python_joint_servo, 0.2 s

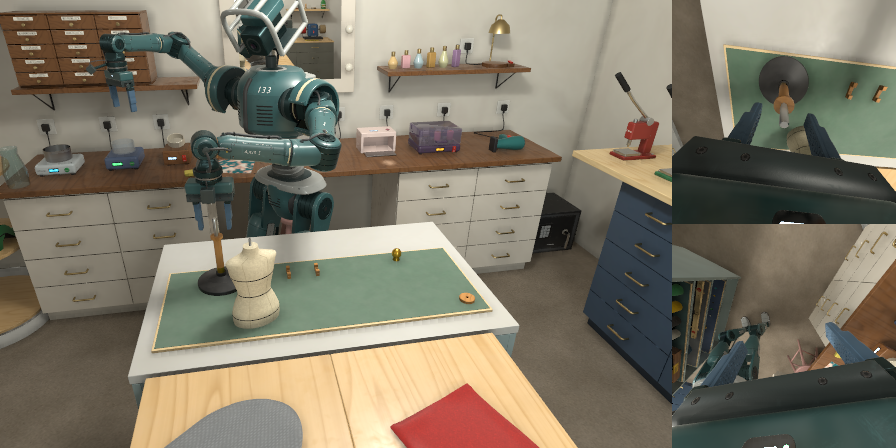R joints 7 116 5 106 118 -95 17, 343 -439 346, 0 0 -100, 0 -100 0, 110. L joints 78 47 -69 82 80 -101 -104, 533 300 187, 0 0 -100, -69 72 0, 60. Torso joints 489. Base. Camera 1153 1212 730, -69 -57 -45, -64 77 0
right.servo_j([0.131, 2.018, 0.086, 1.852, 2.061, -1.650, 0.291])
right.gripper.move(0.110)
left.servo_j([1.360, 0.812, -1.207, 1.423, 1.391, -1.759, -1.809])
left.gripper.move(0.060)
torso.move(0.489)
base.move(0.000, 0.000, 0.000)

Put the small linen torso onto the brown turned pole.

right.servo_j([0.130, 2.019, 0.086, 1.851, 2.061, -1.650, 0.291])
left.servo_j([1.406, 0.819, -1.177, 1.387, 1.404, -1.819, -1.690])
